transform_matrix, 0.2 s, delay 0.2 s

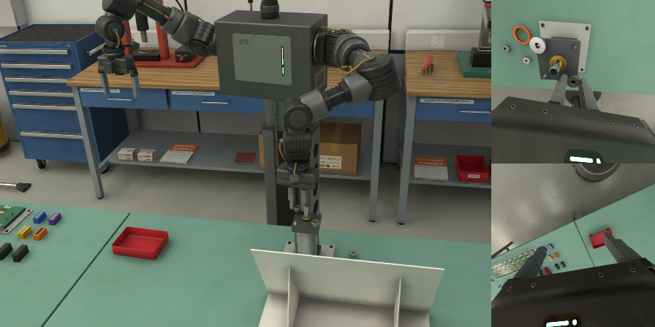R 453 -358 429, 0 0 -100, 0 100 0, 110. L 523 273 174, 0 0 -100, 3 -100 0, 24. Camera 1760 751 1018, -79 -41 -47, -43 90 -6
right matrix: -1.000 0.000 0.000 0.453 0.000 1.000 0.000 -0.358 0.000 0.000 -1.000 0.429; gripper: 0.110
left matrix: 0.999 0.033 -0.003 0.523 0.033 -0.999 -0.002 0.273 -0.003 0.002 -1.000 0.174; gripper: 0.024

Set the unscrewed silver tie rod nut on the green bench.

right matrix: -1.000 -0.001 0.000 0.453 -0.001 1.000 0.000 -0.358 0.000 0.000 -1.000 0.428
left matrix: 1.000 -0.011 -0.003 0.523 -0.011 -1.000 -0.002 0.274 -0.003 0.002 -1.000 0.186; gripper: 0.000
